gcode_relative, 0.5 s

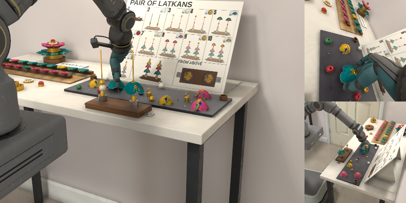R 605 7 27, -15 -9 -98, 84 51 -18, 35, tips 12 5 105, 12 69 106, 5 36 60. Camera -422 -512 344, 89 35 -31, 36 -93 0

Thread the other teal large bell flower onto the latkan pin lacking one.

G91 G1 X23.6 Y-4.2 Z-0.9 A0.2 B0.0 C-15.6 S33.1
